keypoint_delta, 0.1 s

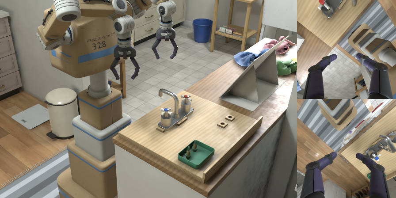R -98 715 1352, 0 100 0, 100 0 8, 50, tips 0 -34 146, 0 33 146. L 83 716 1564, -1 100 0, -100 -1 -8, 50, tips 0 34 146, 0 -33 146. Base. Camera 960, 0 52 85, 100 0 0

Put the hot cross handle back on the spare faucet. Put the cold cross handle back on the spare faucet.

R496498503497501499506501500i500501501 L496498503497501499506501500t500500500i500500500
